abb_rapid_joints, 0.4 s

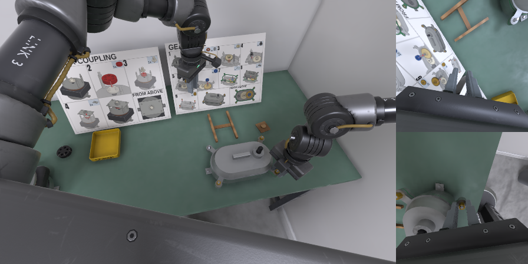R joints 88 31 -117 123 -67 -16 44, 395 -216 75, 0 0 -100, -71 -70 -1, 19. L joints 103 5 -126 68 -61 25 -137, 627 132 182, 0 0 -100, -93 37 0, 20. Torso joints 845. Base. Head 11 57. Camera 119 13 677, 53 10 -84, 19 -98 0
T_ROB_R: MoveAbsJ [87.9,31.0,-116.7,122.8,-66.7,-16.4,44.3], vmax, fine, tool0;
T_ROB_R: g_MoveTo 19.3;
T_ROB_L: MoveAbsJ [103.3,5.3,-126.5,68.2,-61.2,25.1,-136.5], vmax, fine, tool0;
T_ROB_L: g_MoveTo 19.7;
Set_torso [844.9];
Set_base [0.0,0.0,0.0];
Set_head [10.9,57.2];

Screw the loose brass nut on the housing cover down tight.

T_ROB_R: MoveAbsJ [88.0,31.0,-116.7,122.9,-66.8,-16.3,44.4], vmax, fine, tool0;
T_ROB_R: g_MoveTo 0.3;
T_ROB_L: MoveAbsJ [103.3,5.3,-126.5,68.2,-61.3,25.0,-136.5], vmax, fine, tool0;
